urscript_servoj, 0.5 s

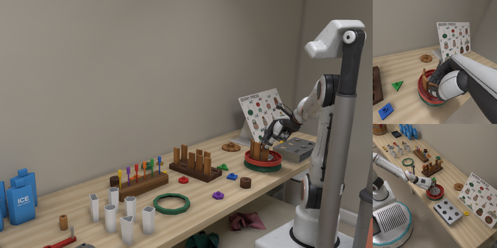R joints 48 -10 127 41 39 -42, 497 -261 133, 34 33 -88, 73 -69 2, 9, tips 22 51 177, 34 82 178, 9 81 178, -15 61 80, -31 59 72. Torso joints 320. Base. Camera -536 1112 734, 73 -62 -29, -64 -77 2
servoj([0.8406, -0.1730, 2.2244, 0.7235, 0.6734, -0.7401])
rq_move(238)
set_thumb([0.022, 0.051, 0.177])
set_index([0.034, 0.082, 0.178])
set_middle([0.009, 0.081, 0.178])
set_ring([-0.015, 0.061, 0.080])
set_little([-0.031, 0.059, 0.072])
set_torso([0.320])
set_base([0.000, 0.000, 0.0000])

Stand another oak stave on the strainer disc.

servoj([0.8412, -0.2270, 2.1616, 0.5768, 0.7665, -0.6163])
rq_move(200)
set_thumb([0.022, 0.041, 0.177])
set_index([0.034, 0.092, 0.178])
set_middle([0.009, 0.092, 0.178])
set_ring([-0.015, 0.057, 0.091])
set_little([-0.030, 0.056, 0.084])
